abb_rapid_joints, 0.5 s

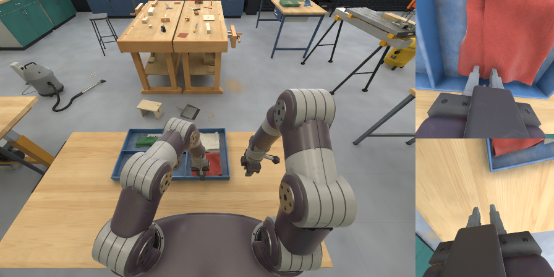R joints 0 19 34 112 0 15 -90, 369 -190 986, 1 0 -100, 100 1 1, 24. L joints -21 57 31 76 13 15 9, 435 34 826, 0 -6 -100, 0 -100 6, 27. Torso joints 820. Base. Head 0 52. Camera 18 -1 1689, 61 0 -79, 0 -100 0
T_ROB_R: MoveAbsJ [0.0,19.1,33.7,111.6,-0.3,15.0,-90.1], vmax, fine, tool0;
T_ROB_R: g_MoveTo 24.2;
T_ROB_L: MoveAbsJ [-20.7,56.8,31.3,76.2,12.7,14.8,8.5], vmax, fine, tool0;
T_ROB_L: g_MoveTo 26.6;
Set_torso [820.1];
Set_base [0.0,0.0,0.0];
Set_head [0.0,52.1];

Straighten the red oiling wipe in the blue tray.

T_ROB_L: MoveAbsJ [-22.2,58.6,29.0,76.1,2.5,16.1,19.9], vmax, fine, tool0;
T_ROB_L: g_MoveTo 26.7;
Set_base [-0.1,0.0,0.0];
